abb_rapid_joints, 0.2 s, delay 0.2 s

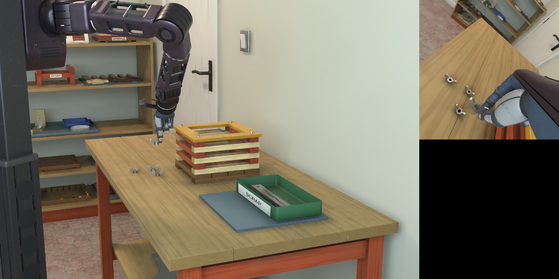R joints 94 79 -147 119 41 -8 20, 324 -256 135, 0 2 -100, 66 75 1, 0, tips 13 34 105, 14 46 106, 5 37 56, -8 35 50, -18 33 45. Torso joints 795. Base. Camera -1029 -1426 544, 79 57 -23, 58 -81 -1
MoveAbsJ [94.1,79.2,-147.1,119.0,41.3,-8.0,20.4], vmax, fine, tool0;
g_MoveTo 0.0;
Set_thumb [12.8,34.3,104.8];
Set_index [13.7,46.3,105.9];
Set_middle [5.3,36.8,56.1];
Set_ring [-8.1,34.6,50.3];
Set_little [-17.8,33.2,45.3];
Set_torso [795.4];
Set_base [0.0,0.0,0.0];

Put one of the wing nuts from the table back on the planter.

MoveAbsJ [100.2,85.8,-143.4,116.6,101.8,-17.8,-44.1], vmax, fine, tool0;
Set_thumb [13.5,40.3,102.3];
Set_index [14.8,39.0,103.5];
Set_middle [5.3,36.7,56.7];
Set_ring [-8.2,34.7,50.2];
Set_little [-17.5,33.2,45.2];
